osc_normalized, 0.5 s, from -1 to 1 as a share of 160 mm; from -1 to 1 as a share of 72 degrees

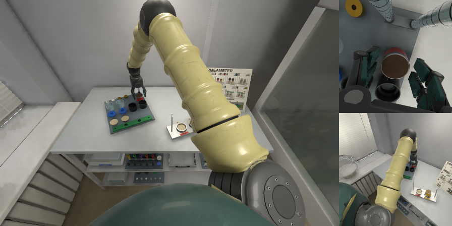R 902 -387 69, 0 0 -100, -30 -95 0, 69. Head -39 45. Camera 114 -52 705, 55 -44 -71, -63 -78 0

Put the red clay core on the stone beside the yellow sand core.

[0.002, -0.002, -0.065, 0.000, 0.000, 0.000, -0.23, 0.000, 0.000]
